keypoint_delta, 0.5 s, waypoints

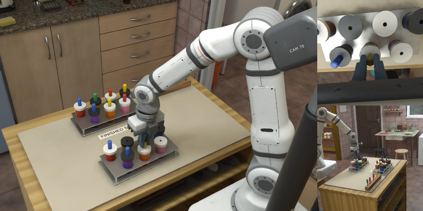R -11 796 837, -3 100 4, 83 0 56, 13. Base. Camera 1815, 3 61 79, 100 -5 0

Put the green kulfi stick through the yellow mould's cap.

R500492500492500495508500506 B500500500
